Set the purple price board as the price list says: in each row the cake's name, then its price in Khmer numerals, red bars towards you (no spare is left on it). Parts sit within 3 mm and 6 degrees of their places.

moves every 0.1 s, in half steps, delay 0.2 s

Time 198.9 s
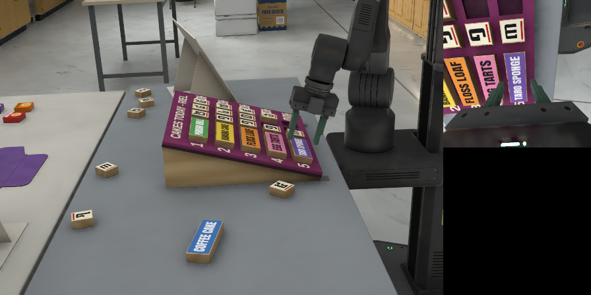C522 R547639598474597500597526501056e600517651

R500460500e502462502
R500450502e503458508
R500448502e503458508
R500454502e501458504
R500460500e500458500
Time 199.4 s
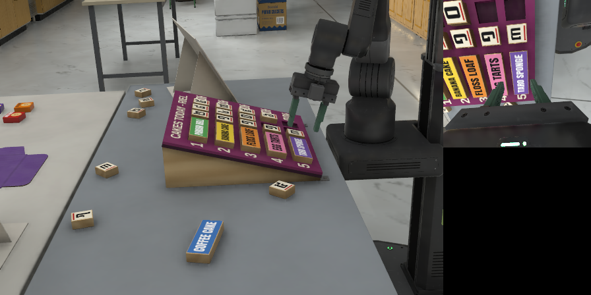C522 R547629598474597500597526501056e600509652

R500460500e500460500
R500462500e500460500
R500460502e500460502
R500460502e500460500
R498462502e498460498
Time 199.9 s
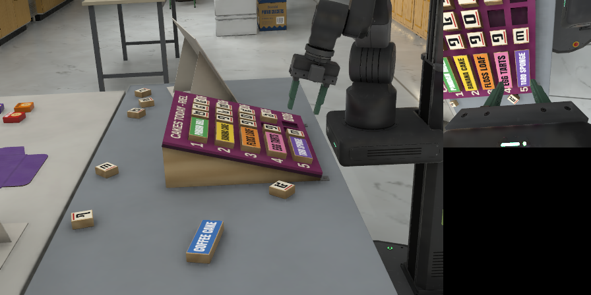C522 R547618598474597500597526501056e600498652

R498462500e500460498
R500462500e500460500
R500460502e500460500
R500458502e502458502
R500460502e500458500
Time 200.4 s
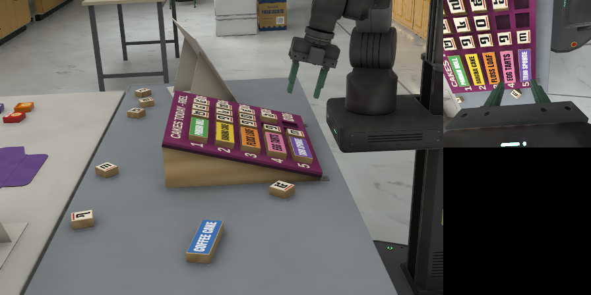C522 R547606598474597500597526501056e600486652

R500460502e500458500
R500460502e500458500
R500460500e500458500
R500468500e497460494
R500480500e495468489
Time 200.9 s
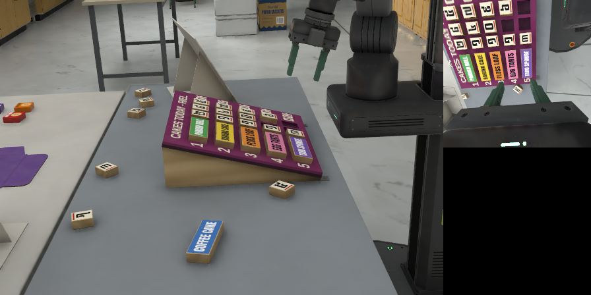C522 R547596598474597500597526501056e600477652

R500492502e499484496
Re500496502
hold
hold
hold
